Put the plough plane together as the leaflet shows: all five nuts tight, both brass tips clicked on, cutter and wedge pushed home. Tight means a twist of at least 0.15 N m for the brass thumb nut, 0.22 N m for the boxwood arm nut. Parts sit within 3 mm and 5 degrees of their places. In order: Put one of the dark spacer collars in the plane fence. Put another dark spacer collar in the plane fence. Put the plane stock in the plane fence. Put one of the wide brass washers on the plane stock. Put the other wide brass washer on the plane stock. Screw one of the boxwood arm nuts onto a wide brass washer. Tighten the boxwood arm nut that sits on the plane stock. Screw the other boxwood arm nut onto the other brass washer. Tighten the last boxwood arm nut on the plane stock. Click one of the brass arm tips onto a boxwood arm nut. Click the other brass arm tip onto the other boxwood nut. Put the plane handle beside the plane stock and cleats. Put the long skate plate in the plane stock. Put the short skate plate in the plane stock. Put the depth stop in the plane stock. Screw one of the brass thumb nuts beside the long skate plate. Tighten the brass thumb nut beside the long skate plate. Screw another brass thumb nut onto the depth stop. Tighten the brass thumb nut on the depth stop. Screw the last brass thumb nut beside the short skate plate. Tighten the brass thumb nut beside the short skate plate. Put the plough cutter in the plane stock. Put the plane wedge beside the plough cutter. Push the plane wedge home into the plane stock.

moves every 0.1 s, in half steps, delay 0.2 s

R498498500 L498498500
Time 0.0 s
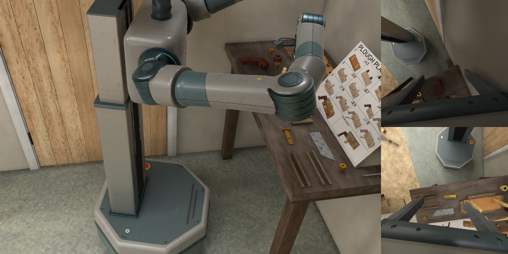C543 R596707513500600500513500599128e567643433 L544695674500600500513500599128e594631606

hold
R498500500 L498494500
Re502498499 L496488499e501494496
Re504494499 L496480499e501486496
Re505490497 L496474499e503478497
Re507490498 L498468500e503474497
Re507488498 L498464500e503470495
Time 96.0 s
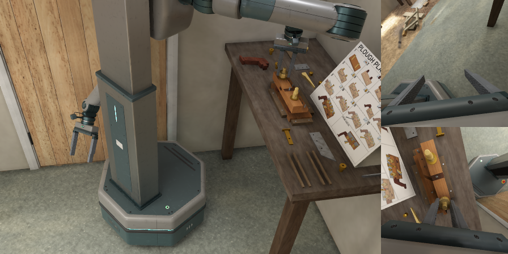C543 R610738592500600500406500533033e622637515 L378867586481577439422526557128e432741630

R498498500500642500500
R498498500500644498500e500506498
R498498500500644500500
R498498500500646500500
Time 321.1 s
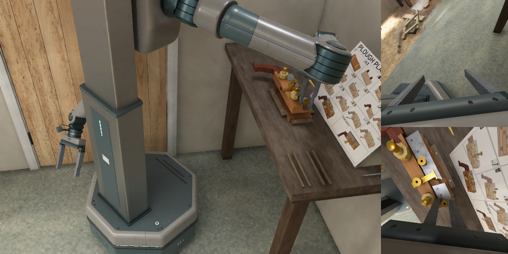C543 R625741550500600500594500465029e600645474 L366867563481577439422526557128e421742607

R496498498500354500500
R498498500500354500500
R498498500500356500500
R498498500500356500500e502496502
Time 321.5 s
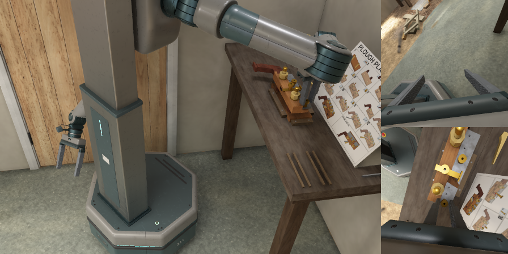C543 R625740549500600500589500546029e600645474 L366867563481577439422526557128e421742607

R496498500500356500500
R498496500500354500500
R498496500500354500500
R498496500500354500500
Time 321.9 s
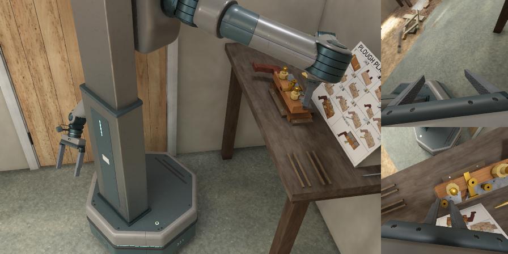C543 R625741550500600500526500597029e600644474 L366867563481577439422526557128e421742607

R498498500500362500500
R496498500500396500500
R496498500500434500500
hold
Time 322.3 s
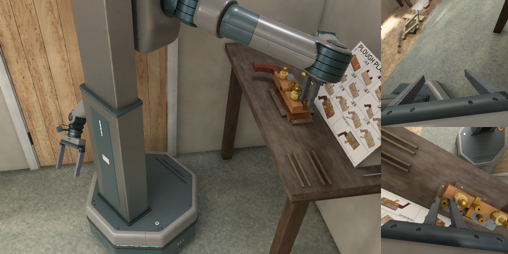C543 R625740550500600500446500584029e600644474 L366867563481577439422526557128e421742607

hold
hold
hold
R498498500500500498471
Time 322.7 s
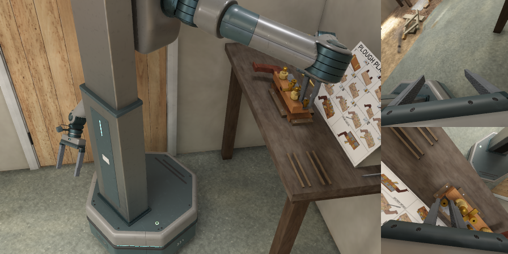C543 R625740550500600500424500565029e600644474 L366867563481577439422526557128e421742607

hold
hold
R498498500500500500500
R498498500500508500500
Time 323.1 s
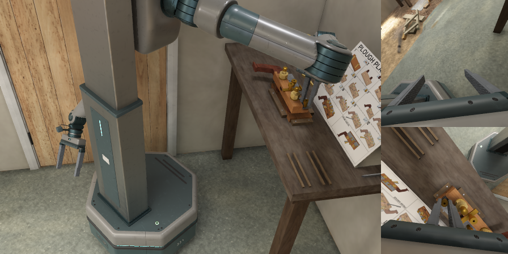C543 R625740549500600500424500565020e600644474 L366867563481577439422526557128e421742607

R498498500500546500500
R498498500500590500500e502496502
R498498500500624500500
R498498500500638500500
R498498500500644500500
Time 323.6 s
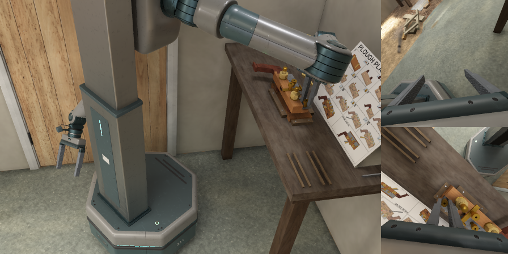C543 R625741549500600500440500580020e600644474 L366867563481577439422526557128e421742607

R496498500500646500500
R496498500500646500500
R496498500500644500500
R496498500500644500500e502496502
